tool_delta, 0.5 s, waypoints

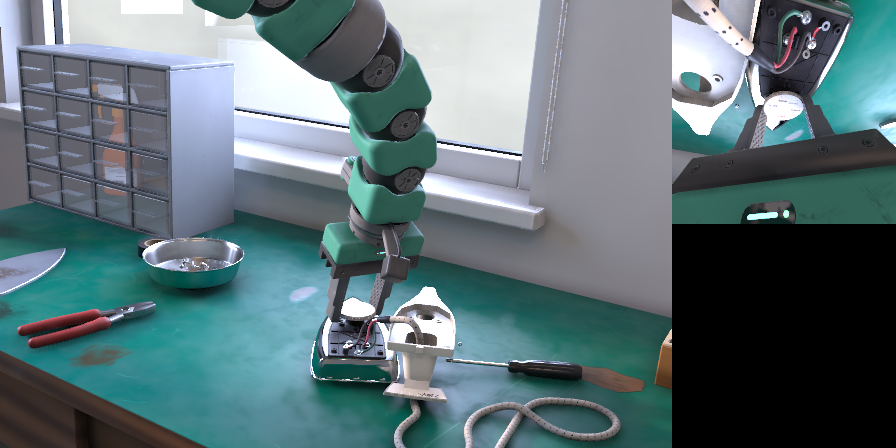R 42 379 882, -14 94 31, -90 1 -43, 48. Camera 434, 1 29 96, 100 -5 0

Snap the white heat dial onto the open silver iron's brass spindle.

R499500500500500500516
